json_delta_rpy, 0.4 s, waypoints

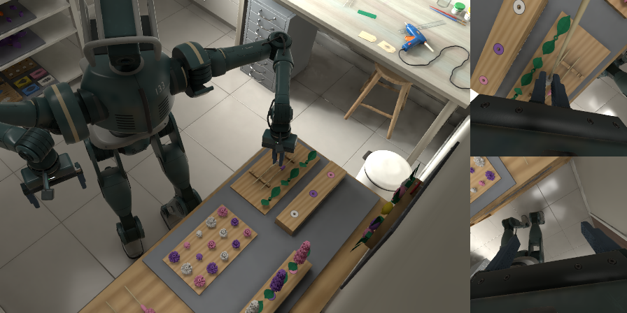R 313 -314 385, 0 0 -100, 0 -100 0, 110. L 385 372 152, 24 -4 -97, -75 -64 -16, 11. Base. Camera 980 -279 1369, -46 35 -82, 51 85 8

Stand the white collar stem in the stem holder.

{"right": {"position": {"x": 0.1, "y": 0.0, "z": 0.0}}, "left": {"position": {"x": 49.8, "y": -19.0, "z": 15.4}, "rotation": {"roll": -20.4, "pitch": -13.8, "yaw": 11.9}, "grip": 0.09}, "base": {"forward": -0.2, "left": 0.0, "turn_left": 0.0}}
